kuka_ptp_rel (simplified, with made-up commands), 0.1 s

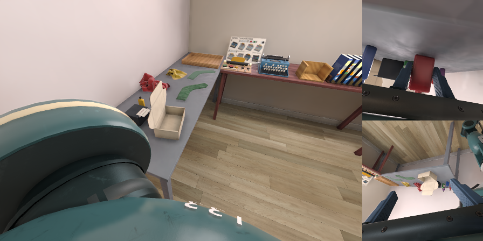R joints 18 71 30 137 -56 89 -40, 284 -226 424, 30 67 -68, -92 0 -40, 110. L joints -35 34 72 54 102 -61 96, 116 759 32, 79 25 -56, -30 95 0, 42. Torso joints 453. Base. Head 46 42. Camera 87 60 588, 52 53 -67, 72 -70 0

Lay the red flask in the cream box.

L: GRIP(34.9)
